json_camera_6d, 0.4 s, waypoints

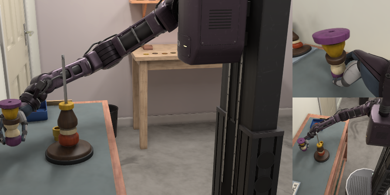R -378 116 1039, 21 88 -43, -96 9 -28, 37, tips 12 12 104, 20 61 105, 5 62 105, -9 35 47, -18 35 43. Base. Camera 1359, 0 -95 -30
{"arm": {"position": [-0.378, 0.116, 1.039], "rotation": [0.206, -0.473, -0.856, -0.957, 0.086, -0.278], "gripper": 0.037, "thumb": [0.012, 0.012, 0.104], "index": [0.020, 0.061, 0.105], "middle": [0.005, 0.062, 0.105], "ring": [-0.009, 0.035, 0.047], "little": [-0.018, 0.035, 0.043]}, "base": [0.000, 0.000, 0.000]}

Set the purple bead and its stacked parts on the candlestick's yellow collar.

{"arm": {"position": [-0.350, 0.037, 1.019], "rotation": [0.274, -0.481, -0.833, -0.921, 0.119, -0.372], "gripper": 0.023, "thumb": [0.014, 0.030, 0.101], "index": [0.019, 0.053, 0.103], "middle": [0.005, 0.054, 0.103], "ring": [-0.008, 0.034, 0.048], "little": [-0.018, 0.034, 0.043]}, "base": [0.001, 0.000, 0.000]}
